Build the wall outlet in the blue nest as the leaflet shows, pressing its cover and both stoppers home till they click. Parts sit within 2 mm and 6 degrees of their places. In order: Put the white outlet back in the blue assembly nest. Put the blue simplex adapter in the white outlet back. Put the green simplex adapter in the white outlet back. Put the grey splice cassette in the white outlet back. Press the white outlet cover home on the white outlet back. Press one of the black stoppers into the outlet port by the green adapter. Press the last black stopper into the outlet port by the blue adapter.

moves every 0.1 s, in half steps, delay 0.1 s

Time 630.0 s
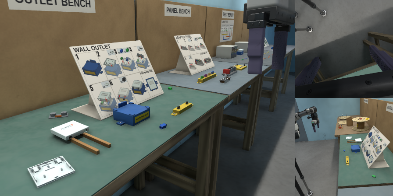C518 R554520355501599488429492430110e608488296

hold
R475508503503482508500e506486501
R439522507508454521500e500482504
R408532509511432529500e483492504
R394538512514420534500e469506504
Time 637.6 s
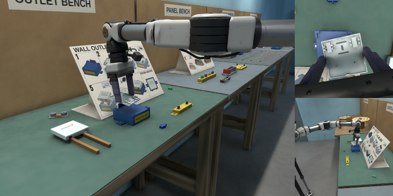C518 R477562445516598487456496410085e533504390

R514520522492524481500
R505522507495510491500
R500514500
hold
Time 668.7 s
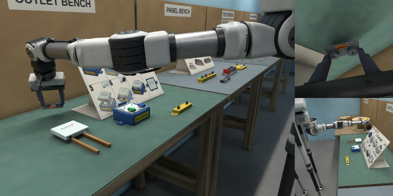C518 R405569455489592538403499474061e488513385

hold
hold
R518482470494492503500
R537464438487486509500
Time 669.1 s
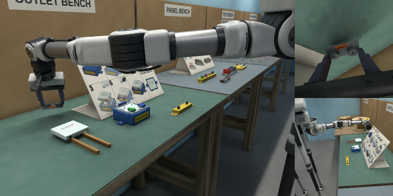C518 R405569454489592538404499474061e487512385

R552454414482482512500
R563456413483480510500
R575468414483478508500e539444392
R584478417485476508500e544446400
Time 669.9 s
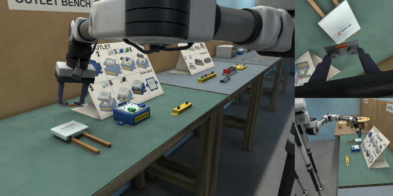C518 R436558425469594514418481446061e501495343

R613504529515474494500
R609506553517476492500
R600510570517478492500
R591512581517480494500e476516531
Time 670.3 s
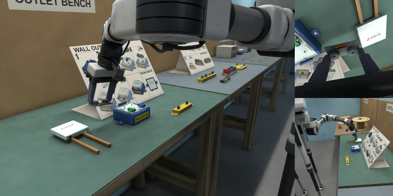C518 R459559432470594517429490430061e506494337

R580512588514484498500e469510543
R572514587512486499500e463514558
R551524564508490499500e470522551
R530528538504494498500e480520532
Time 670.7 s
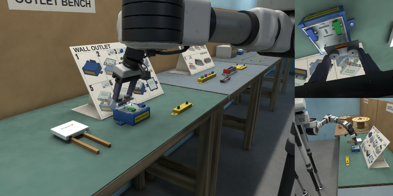C518 R475562449469592522438498422061e499497345

R512522516
hold
hold
hold
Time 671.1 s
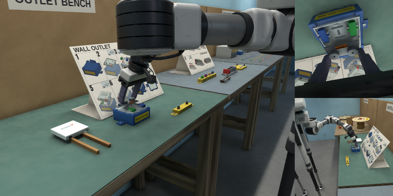C518 R477566452469592523439499421061e497500350

hold
hold
hold
R498500498
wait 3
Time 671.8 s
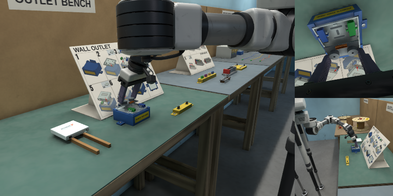C518 R477566452469592523439499421061e497500350

R500506502
R500514502502498502500
R500518500
R500518500500500500500
R500514500
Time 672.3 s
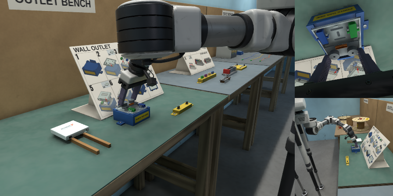C518 R477568452468592523440499420061e497501350

R500510500
hold
R500502500
hold
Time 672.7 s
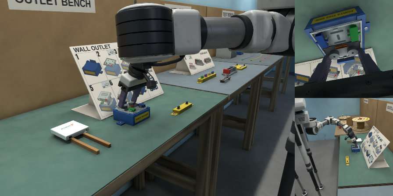C518 R477570452468592523439499420061e497503350

hold
R500500500500500500515
R500500500500500500509
hold
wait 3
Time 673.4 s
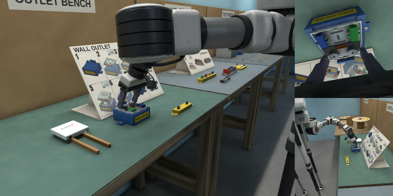C518 R477570452468592523440499420070e497503350

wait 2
R504472496
R505448491
R483452474496500500500e513462477
R455476456492500497540
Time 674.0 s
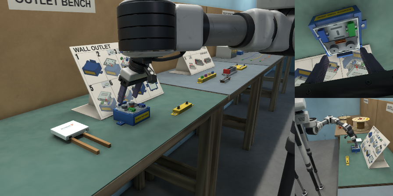C518 R477563451468592523440499420070e497500349

R429490437490498499500
R416494426488498501500e522482464
R411496419490498501500e522486468
R409498421492498501500e522494466
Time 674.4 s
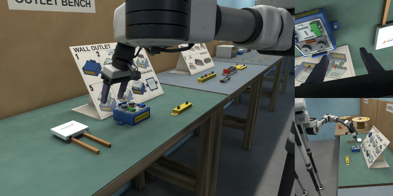C518 R463561437469594516440493420075e501495343

R411504421e522504468
R413512421502500498500e522518468
R416526426509502495500e522532468
R425540435513502493500
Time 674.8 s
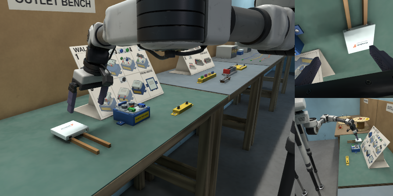C518 R445562421470594515440494420110e506496336

R448544460510502497500
R471538487
R490522501502500500500
hold
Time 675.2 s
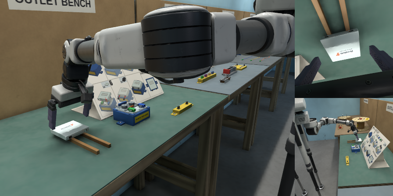C518 R435571414472594521439500421110e508505333

R500500500
hold
R500504502
R500518504498500500500
R497532506498498500500
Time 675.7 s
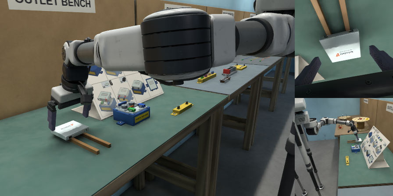C518 R435571414472594521439500421110e508506333

R493536507e490512513
R493532507
R496518504
hold
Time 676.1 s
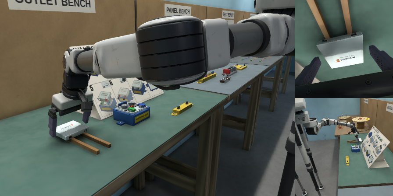C518 R434577416472594520440500420110e506508335

hold
R500498500500500500460
R500498500500500500460
R500500500500500500460
hold
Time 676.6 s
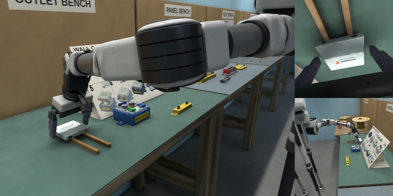C518 R434578416472594520440500420110e506509335

hold
R500500500500500500460
R500500500500500500460
R500500500500500500490
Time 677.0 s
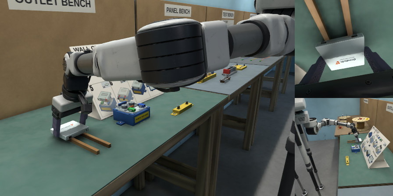C518 R434578416472594520440500420086e506509335

R500500500500500500490
R500500500500500500490
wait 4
R500456500
R500422500e501458494
R500432500
hold
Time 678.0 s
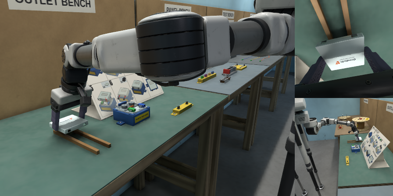C518 R434573416472594521440500420085e506505335

hold
hold
R526476515496500504500
R553456532489498505500
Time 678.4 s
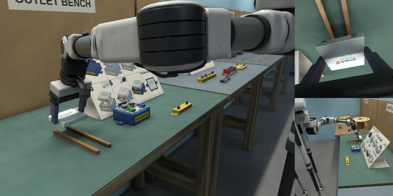C518 R434568416472594520440500420085e506503335

R577454547487498507500e495448511
R590466555491498505500e492456517
R598482560e492470515
R601492562500500498500e488486521
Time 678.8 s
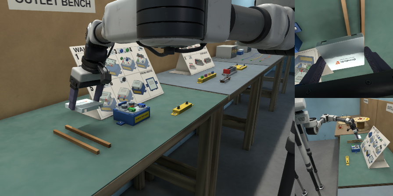C518 R448560424468594513441491419085e505494337

R603502562504502496500e485500522
R603506562507502495500e483508524
R603512562509502495500e481512526
R596520560509502495500e478520532
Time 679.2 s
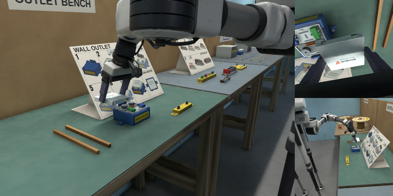C518 R469559437469594515441494420085e503493341

R570530542507502495500e483520526
R539536525
R515526510502500498500
R506510503
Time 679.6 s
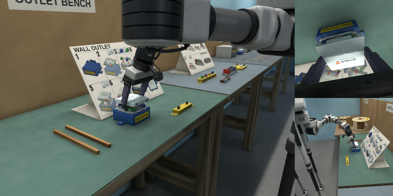C518 R483565446472594520440499420085e499497346

hold
hold
R489502507
R482508512
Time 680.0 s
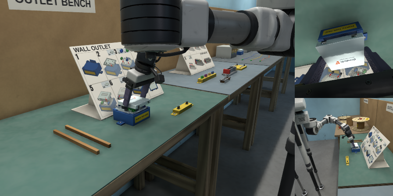C518 R484566447472594520440499420085e499498346

R485512510
R491514505
R498516502
R500516502
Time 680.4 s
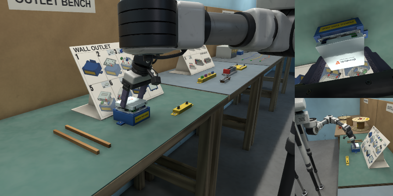C518 R481568448472594520440499420085e498499348

R500510502
hold
hold
R498508500
R498514500
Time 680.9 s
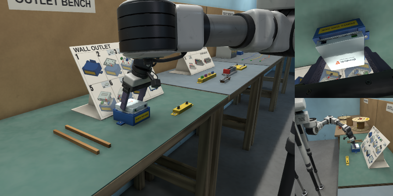C518 R481570449472594520440500420085e497501348

R498518502
R496522502
R496522502
hold
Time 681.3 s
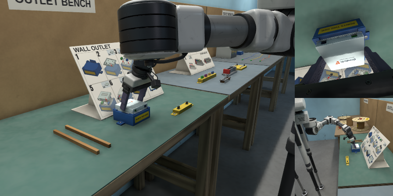C518 R481570449472594521440500420085e497501348

R498516502
R498510500e498496504
R500504500
R500498500
hold
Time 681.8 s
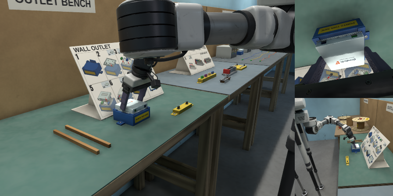C518 R481570449472594521440500420085e497500348

R500498500
hold
R500498500
hold
hold
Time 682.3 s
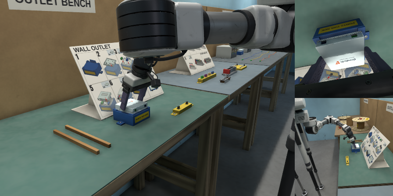C518 R481570449472594520440499420085e497500348

R500502500
R500504500500500500514
R500504500500500500510
hold
hold
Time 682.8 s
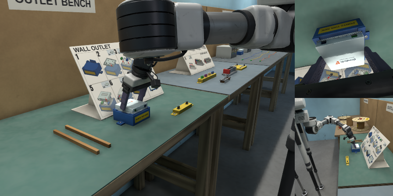C518 R481570449472594520440499420085e497500348

hold
hold
R502488498
R504462496
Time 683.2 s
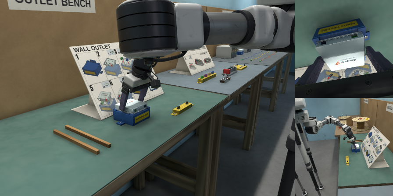C518 R481570449472594520440499420095e497501349

R507444495
R504450496
R502468498
R500486500e502484498
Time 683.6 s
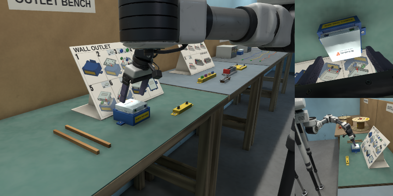C518 R482562448472594520440499420095e498496347

Re500492500
hold
hold
hold
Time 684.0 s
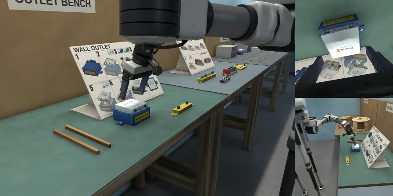C518 R482559448472594520440499420095e498495347

hold
hold
B494498500
B483495500
B468490501
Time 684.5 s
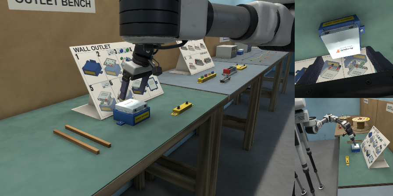C518 R482560448472594520440499420095e499495347

B456486501
B446483502
B441482501
B439482502
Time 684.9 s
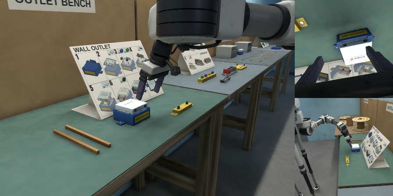C518 R499560447472594520440499420095e516495346

B441482501
B446484501
B456486501
B469490501
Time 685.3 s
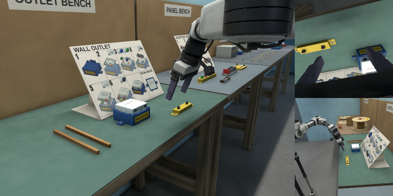C518 R525559445472594520441499420095e542495345

B483495501
hold
hold
hold
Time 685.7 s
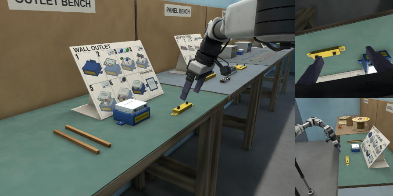C518 R534559445472594520441499419095e551495344

hold
hold
hold
hold
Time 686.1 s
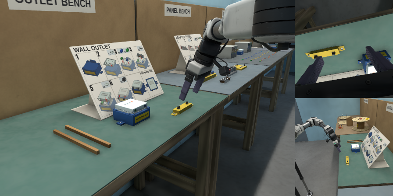C518 R533560445472594520441499419095e551495344

R497500506490524501460
R496502514480552502460
R494504519472572501460
R491504521471582503500e483474544
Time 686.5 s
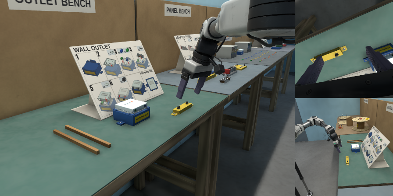C518 R533560446476595517424492436095e550493346

R491502521473588503500e485474543
R491504521476590501500e485484541
R492506519476590501500e485492539
R491508521478590501460e485500539
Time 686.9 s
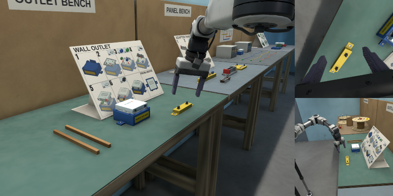C518 R531561451484598511401485494074e546489355

R493506521482590500463e488502537
R493506521482590496500e488504537
R491506521485592494500e487508539
R491506521485592492500e489508541
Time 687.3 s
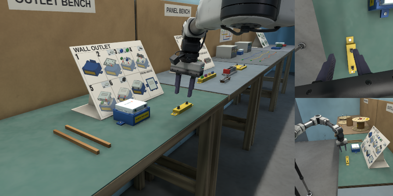C518 R530562455492600505418490557033e543489363

R491504521485592488500e489510543
R491504521488590484500e488518547
R491502521490590481500e488520553
R494506519491588477500e489524559
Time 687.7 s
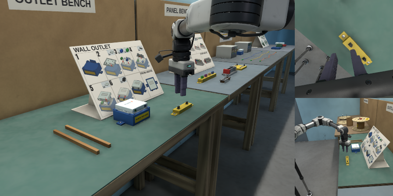C518 R528563459503600498469503595030e541491372

R491508521491588471500e492524566
R494514519492586465500e493530574
R494518519495582459500e497536578
R496522516495572457500
